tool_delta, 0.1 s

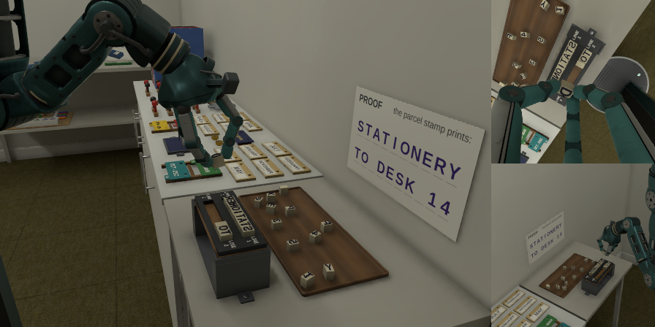R -60 227 565, 21 98 2, -94 20 -29, 14, tips 0 -28 152, 7 4 153, -8 5 152. Base. Camera 1173, 0 39 92, 100 0 0

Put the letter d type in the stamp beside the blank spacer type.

R500501504500500500486t500506498i495497497m503498498 B500500500
